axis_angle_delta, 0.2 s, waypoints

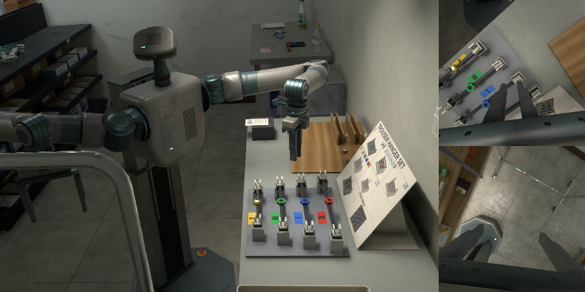R 221 -567 283, 0 0 -100, -54 -84 0, 128. L 496 213 193, 0 0 -100, -13 99 0, 24. Base. Camera 1255 -946 974, -62 63 -47, 74 67 -8

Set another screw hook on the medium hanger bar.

right position: 0.0 0.0 0.0; rotation: 0.80 -0.59 0.00 0.3
left position: 0.9 6.3 -0.6; rotation: 0.02 0.00 1.00 19.9
base: 0.0 0.0 0.0
